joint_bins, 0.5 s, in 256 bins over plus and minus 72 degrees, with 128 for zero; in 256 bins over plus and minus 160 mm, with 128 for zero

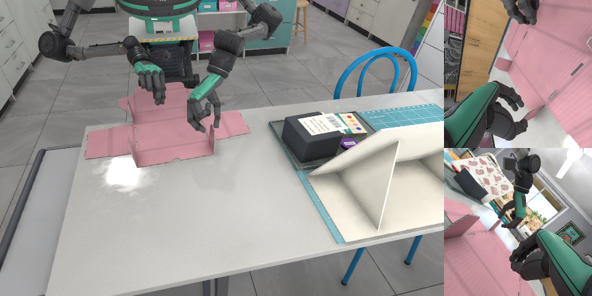R joints 26 40 -54 129 -26 -55 51, 491 -43 821, 62 4 -78, 71 39 58, 0, tips 15 41 124, 24 50 125, 6 50 125, -9 41 61, -21 40 55. L joints 70 30 -58 79 67 -62 -59, 650 88 823, 45 17 -88, -7 98 16, 23, tips 15 -28 124, 24 -66 125, 6 -66 125, -10 -40 66, -21 -39 59. Torso joints 190. Base. Camera 1272 -10 1284, -74 16 -65, 20 98 2

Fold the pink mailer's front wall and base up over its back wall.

128 128 128 128 128 128 128 1 128 128 128 128 128 128 128 128 128 128 128 128 128 128 128 126 125 128 120 130 132 121 20 127 124 128 128 134 128 128 134 128 128 128 128 128 128 128 128 128 128 128
